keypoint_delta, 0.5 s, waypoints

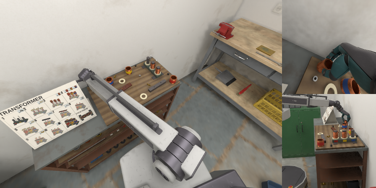R -413 767 639, 0 100 1, -36 -1 93, 35, tips 15 20 122, 21 70 123, 4 71 124, -12 63 120, -28 64 108. Base. Camera 837, 0 82 57, 100 0 0

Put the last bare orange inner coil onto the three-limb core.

R560442533485500513517500490t501517496i499490498m501492498r500499500l500500500 B500500500
